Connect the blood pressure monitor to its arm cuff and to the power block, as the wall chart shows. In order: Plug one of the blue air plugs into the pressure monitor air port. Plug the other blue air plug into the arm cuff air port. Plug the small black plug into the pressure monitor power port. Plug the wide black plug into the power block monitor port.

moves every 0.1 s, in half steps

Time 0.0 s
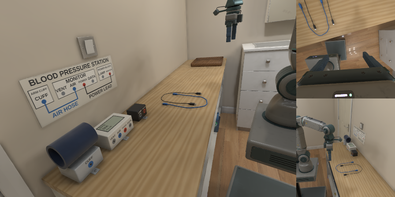C523 R615526477500600500562500578110e638467392

hold
B503500506
B511500521
B520501540
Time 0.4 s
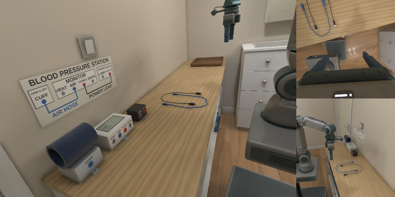C523 R610526477499600500559500581110e636467392

B526501552
R497500500 B526501551
R499500498 B520501539
B510500521
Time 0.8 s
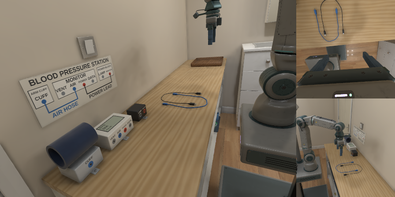C523 R587526477500600500548500588110e626467397

hold
R505498501
hold
hold
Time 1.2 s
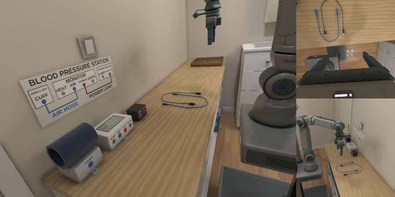C523 R588526477500600500548500588110e625467397

hold
hold
hold
R483518503502500503460
R467540508503500505460
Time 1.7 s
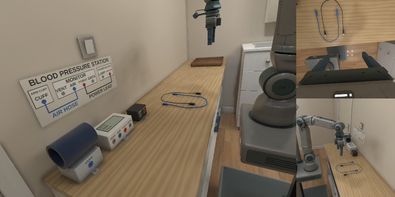C523 R588526477499600500548500588105e625467397

R444564512505502509460
R429580517508502514466
R424590517510502517500
R422592518511502519500
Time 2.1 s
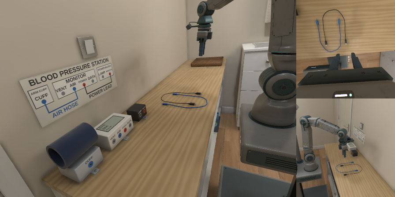C523 R573544481490599506549500587036e618468400

R422590518509502520500
R421590516509502520500
R422592518511502519500
R425592519511502519500
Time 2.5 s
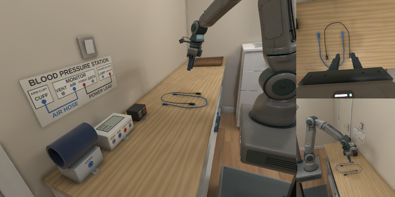C523 R556563485477596513550500587036e605469405

R427592518511502519500
R430590518510502517500
R445578516508502514500
R460564514506500510500
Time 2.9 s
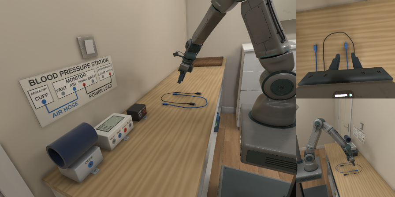C523 R542582488466592520551500586036e592474414

R476544510
R485528506
R491514505
R495508503
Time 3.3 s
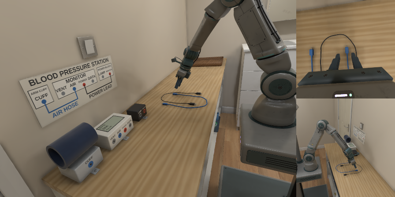C523 R538589490464591521551500586036e588477419

R498506501
hold
R500500500
hold
hold
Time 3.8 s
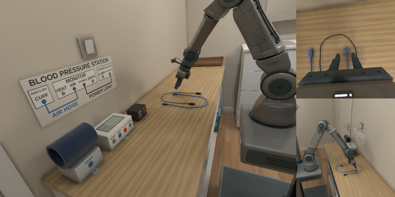C523 R537590490464591521551500586036e588477419

hold
R498516504500502500500
R497532506
R496540509500502500500
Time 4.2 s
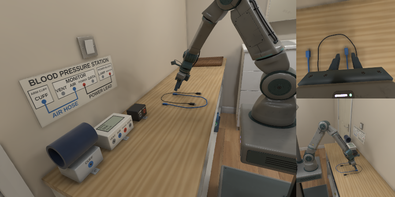C523 R537594491464591522552500586036e586479422

R495538508501502502500
R492534507
R490528506
R491520505
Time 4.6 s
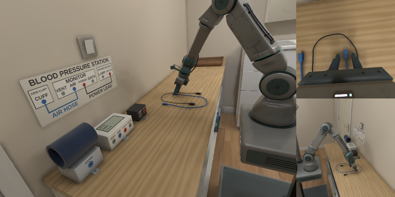C523 R535601493464590522552500585036e584482427

R495512503e487508505
R497506502e488506500
R496504500e494504501
Re499502503
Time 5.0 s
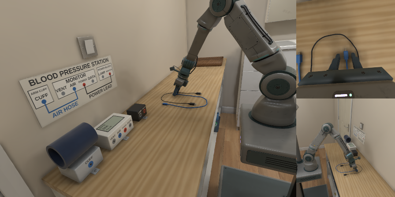C523 R534603493464590522552500585036e582483428

R501500502
hold
R500500500500500500464
hold
hold
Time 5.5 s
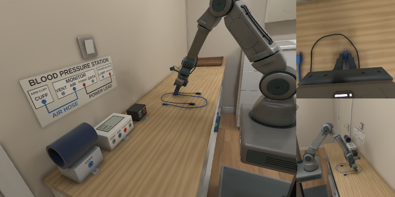C523 R534603493464590522552500585014e582483428

hold
hold
hold
R502484483
R504470460
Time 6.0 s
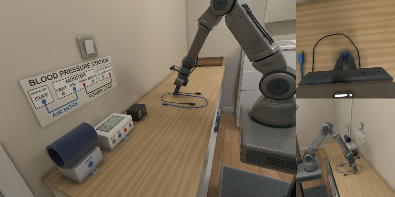C523 R534601491463590522552500585014e583483427

R506462424
R506462399
R503466382501498497500
R501472379
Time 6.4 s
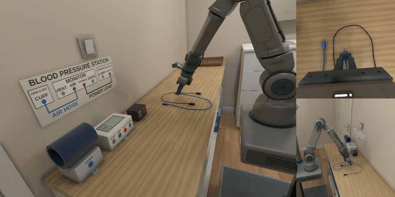C523 R535593469464590523552499586014e590474412

R493478379500498500500
R490480381498496501500
R485484388e542486452
R481488397e534490464
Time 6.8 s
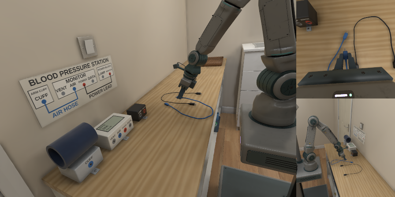C523 R533589444463590522550500586014e600470398

R477490402500498500500e526494469
R470490402e519496473
R466492399e506498475
R455494396498498501500
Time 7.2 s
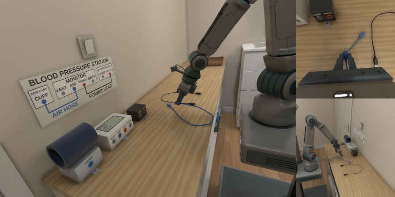C523 R526587423463590522549499587014e604469392

R444498394
R432502396
R424506403500498500500
R415510411
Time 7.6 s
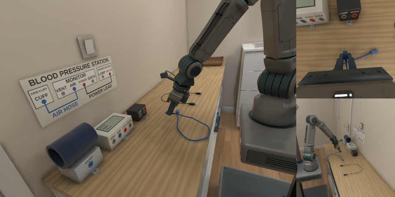C523 R511588401463590521548499588014e595471382

R407514418
R403518425498498501500
R400522433
R396524438498498501500
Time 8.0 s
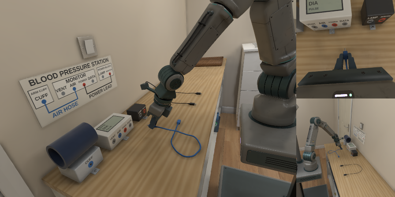C523 R489592385462590520547500588014e580479371

R398524444
R412522461500498500500
R434516479
R455510491
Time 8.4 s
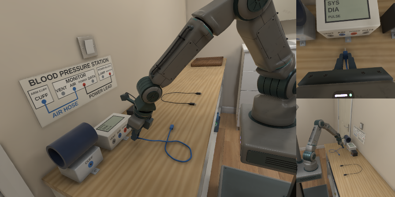C523 R473596378463591520546499589014e565489366

R470504501
R481502507
R486500508
R490500506
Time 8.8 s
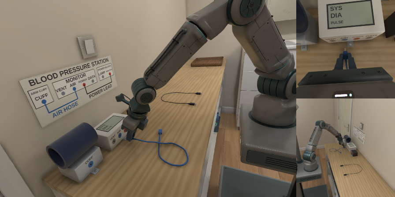C523 R468597378462590520546500589014e562492367

R493500504
R497500502
R498498501
hold
hold
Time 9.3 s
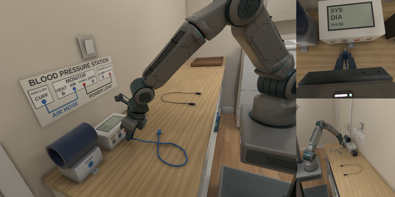C523 R467597379462590520546500589014e561493367

hold
R498500501
R495500503
R492500507
R491500508
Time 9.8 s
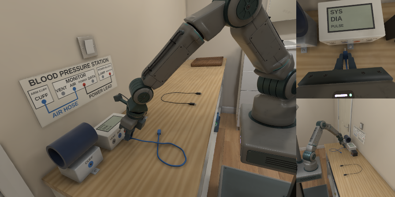C523 R466597380462590520546500589014e560493368

R490498506
R491498505
R491500505
R491500505
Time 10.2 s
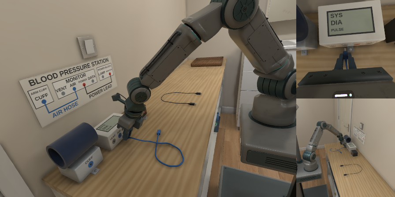C523 R464597381462590520546500589014e559494369

R490500506
R490500506
R490500506
R490500506
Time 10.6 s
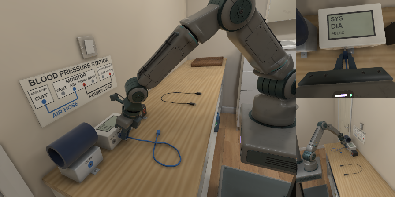C523 R462597382462590520546500589014e558495369

R490500506
R488500507
R483500507499500503500
R483500510
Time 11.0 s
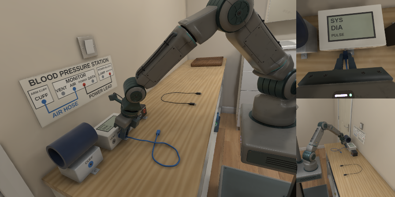C523 R461597382463591520546500589014e557496370

R479500512
R478502513
R479500512
R498502501500500500500
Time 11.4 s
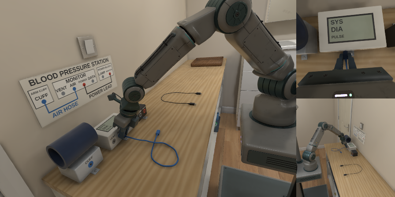C523 R460597383464591519546500589014e556496371

R498502501501500502500
hold
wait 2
R497502502
R497500502501500502500
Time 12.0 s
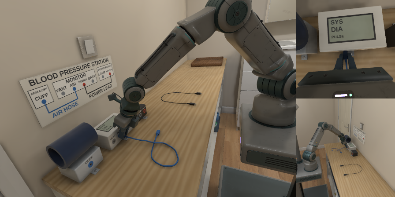C523 R460597383463591519546500589014e556496371

R499500503
R501500502
R503500501501500502500
hold
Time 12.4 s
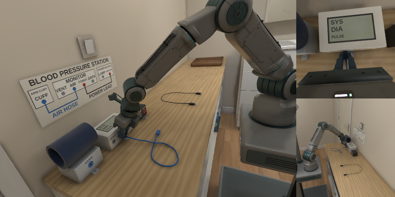C523 R460597383462590520546500589014e557496370

hold
R503500501500500500514
R501500502
hold
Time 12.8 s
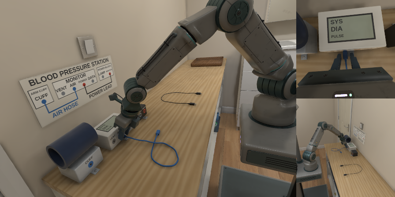C523 R460597383462590520546500589028e557496370

hold
hold
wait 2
R510484497500506500500
R519470493500514500500
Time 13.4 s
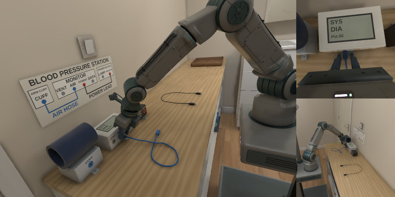C523 R461596383462590520548500588028e558495370

R530464492500532500500
R537468492502550499508
R540474493502558499500
R542480496500558500500
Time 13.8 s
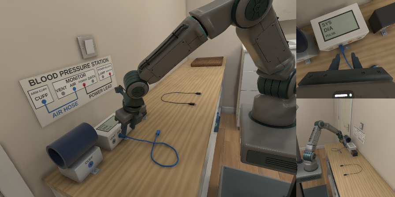C523 R468589381470590532573500568036e563493361

R542486501500558500500
R542490501502558499500
R542492501502558499500
R542494501500558500500
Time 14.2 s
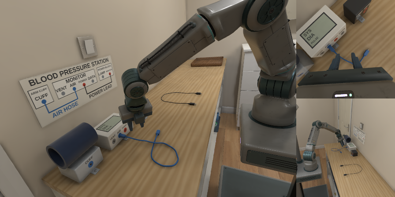C523 R478586380486590541595500531036e565495353

R543496502500558500500
R545500501501558497500
R547506505501558497500
R545512509500556500500
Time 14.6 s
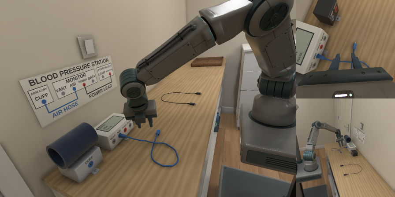C523 R487586381505590543599500488036e565498350

R536516509500548500500
R525520511502536499500
R515524510502520499500
R511522510500508500500
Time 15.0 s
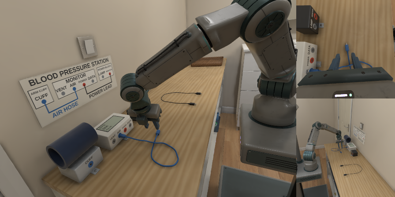C523 R493590383517590541592500462036e563501349

R507514508
R502510503
R501506502
hold
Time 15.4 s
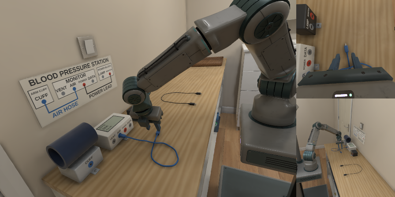C523 R494593384517590540592500461036e562501349

hold
hold
R505512509500494500500
R511524514498490501500
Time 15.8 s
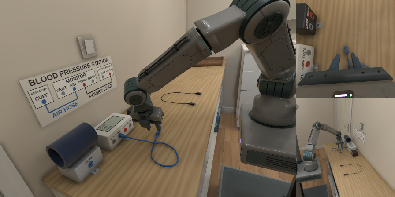C523 R495595385516590541593500464036e562501349

R512528516498488501500
R512526516497488499500
R509528516
R505528513
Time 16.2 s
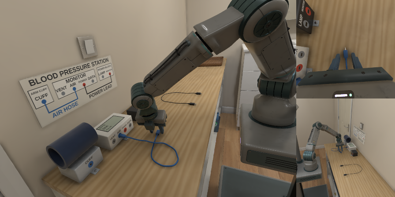C523 R497601389513591540595499470036e562501350

R503522510
R503512505
R502506503
R502506503
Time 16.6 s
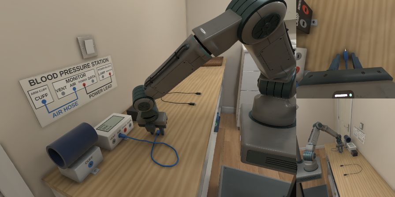C523 R497603389513591540595500470036e561502350

R502506503500500500500
R502506503500500500464
hold
R502506503
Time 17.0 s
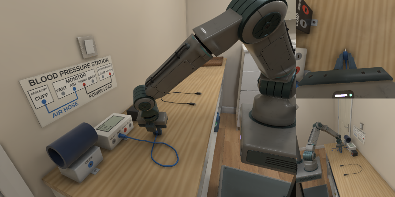C523 R497603389512591540595501470014e562501350

hold
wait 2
R499484505501498497500
R495456508501492497500
R485418506500478500500
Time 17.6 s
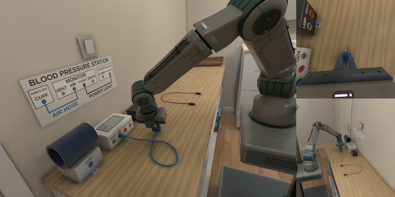C523 R496597391511591541597499474014e563499351

R477392500499464503500
R464386486500456500500
R454394469500454500500
R442414446500452500500
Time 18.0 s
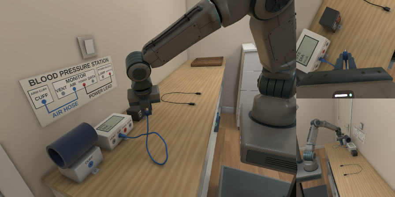C523 R488573386497591542600500507014e571490356

R437432425500450500500
R433460410500446500500
R432488401498446501500
R434516400498446501500
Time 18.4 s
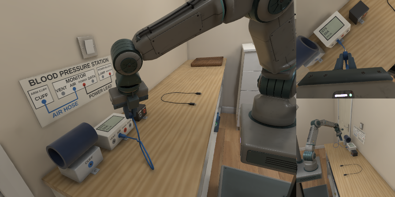C523 R474567366482591538589500545014e570491355

R436538403498446501500
R440558410498448501500
R443572420498450501500
R446586432498452501500
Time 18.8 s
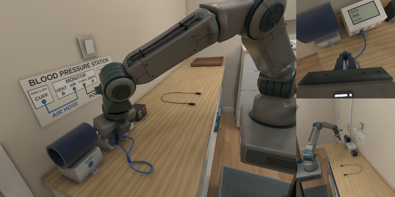C523 R462577349470591529569499572014e562500351

R448592447498456501500
R453582467498466501500
R461564486498476501500
R470542501498488501500
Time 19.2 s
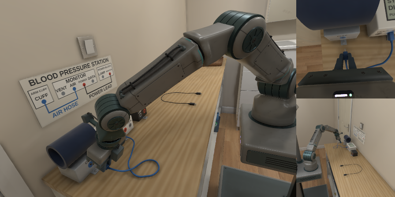C523 R451595341464591520547500588014e553510350

R478522506
R483508507
R488502507500500500500
R490500506
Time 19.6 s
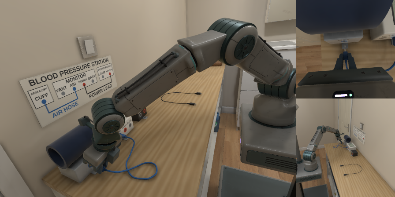C523 R448597343463591519546500589014e550514351

R491500505
hold
hold
hold
R498500501
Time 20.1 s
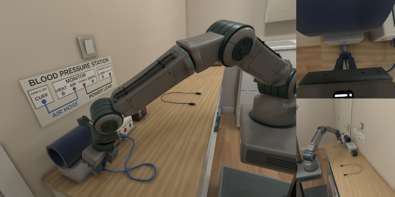C523 R447597343463591520546500589014e549514352

hold
hold
hold
R498498501
R495498503
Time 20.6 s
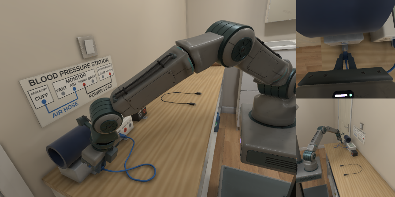C523 R447597343463591520546500589014e549515352

R491498505500498500500
R490498506
R490498506
R490500506
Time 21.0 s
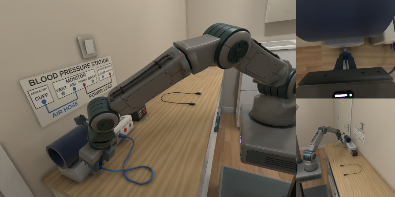C523 R444597344463591519546500589014e548516353

R490500506
R490498506
R491498505
R491500508
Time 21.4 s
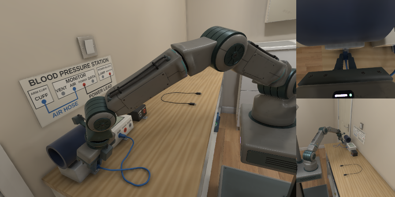C523 R443597345463591519545500589014e546518354

R488500507
R487500510
R485500511
R482500513
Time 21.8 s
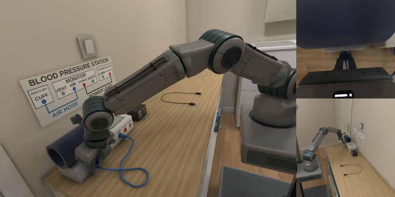C523 R441597346464591519545500589014e545519355

R481500511
R481500511500500504500
R478500513
R498502501500500500500 B500500500
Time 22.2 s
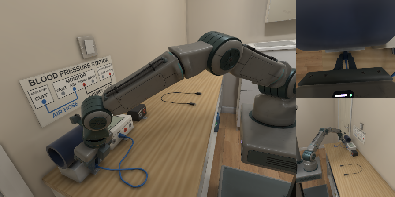C523 R441597346465592519546500589014e544520355

R498502501501500502500
hold
hold
hold
hold
